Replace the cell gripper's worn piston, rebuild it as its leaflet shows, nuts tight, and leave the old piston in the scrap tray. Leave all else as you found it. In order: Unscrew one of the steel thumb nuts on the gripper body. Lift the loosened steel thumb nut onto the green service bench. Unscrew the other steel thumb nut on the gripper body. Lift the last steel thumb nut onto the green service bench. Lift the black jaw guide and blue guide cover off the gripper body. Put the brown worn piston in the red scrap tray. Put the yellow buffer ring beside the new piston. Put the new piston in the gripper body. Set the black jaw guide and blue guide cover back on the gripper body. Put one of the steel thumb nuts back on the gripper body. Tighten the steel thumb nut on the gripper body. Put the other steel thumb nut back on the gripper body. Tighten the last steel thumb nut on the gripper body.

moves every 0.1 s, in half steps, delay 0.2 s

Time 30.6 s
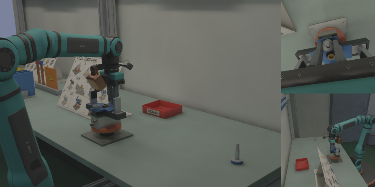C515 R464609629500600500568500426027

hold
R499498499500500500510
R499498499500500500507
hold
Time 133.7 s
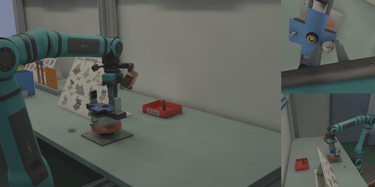C515 R464610629500600500520501598034

R498496498502370500500
R498498499500370500500
R498498499500368500500
R498498499500368500500
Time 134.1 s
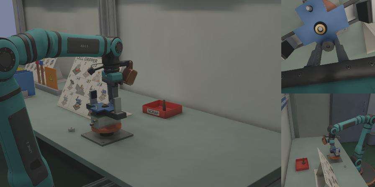C515 R464610629500600500444500583034

R499498498500370500500
R499498498500370500500
R499498498500370500500
R500498498500370500500
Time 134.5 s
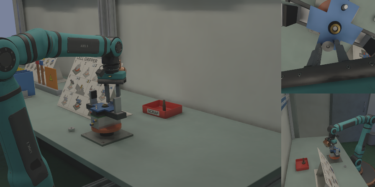C515 R464610629500600499404500527034

R500498498502370500500
R499498497501368503500
R498498499500368500500
R499498499500370500500
